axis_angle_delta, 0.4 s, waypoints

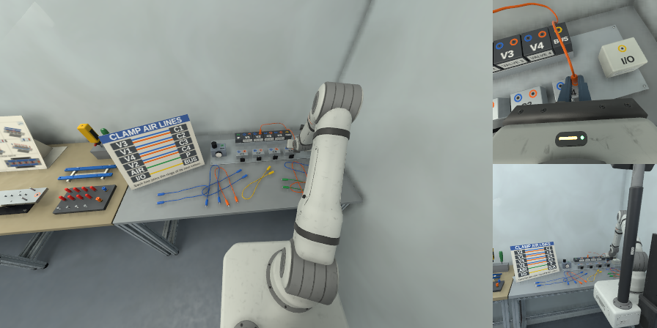R 721 -168 73, 69 -11 -71, -15 -99 0, 11. Base. Camera 1 147 755, 65 -3 -76, -4 -100 0

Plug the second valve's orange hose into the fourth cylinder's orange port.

position: 0.0 0.0 -1.6; gripper: 0.0
